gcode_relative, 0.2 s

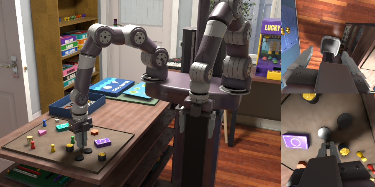R 381 -406 34, -1 0 -100, 92 -40 -1, 15. L 401 104 213, 0 0 -100, 0 -100 0, 94. Base. Camera 1451 322 738, -87 -36 -34, -39 92 2

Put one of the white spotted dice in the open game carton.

T1 G91 G1 X-5.9 Y-3.2 Z33.1 A0.0 B-0.5 C-1.0 S0.0
